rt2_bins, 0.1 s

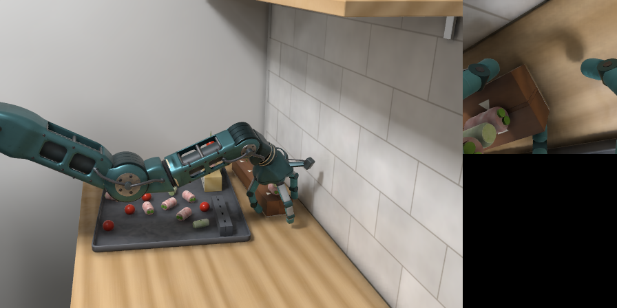R 745 74 33, 27 8 -96, -81 -53 -27, 96, tips 0 -56 153, 49 28 152, -49 28 153. Base. Camera 355 -980 587, 22 91 -35, 97 -24 1

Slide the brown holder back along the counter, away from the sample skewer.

0 128 128 128 128 128 128 125 128 128 128 127 127 128 129 127 128 128 128 128
